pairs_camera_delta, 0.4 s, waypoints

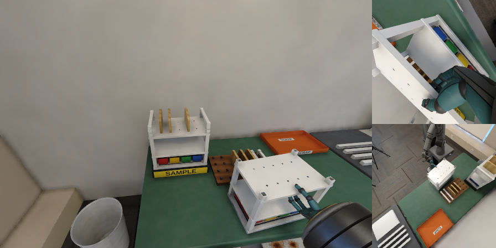R 393 236 547, -21 -71 67, -4 69 72, 21, tips 13 22 105, 17 56 106, 3 56 105. Base. Camera 1439, 0 -86 -52

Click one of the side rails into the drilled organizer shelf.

position x=+23 y=+18 z=-49 rotation rx=-3.0 ry=-0.1 rz=-4.7 grip=+4 thumb thumb_x=+0 thumb_y=-2 thumb_z=+0 index index_x=+0 index_y=+2 index_z=+0 middle middle_x=+0 middle_y=+2 middle_z=+0 | base forward=+0 left=+0 turn_left=+0.0
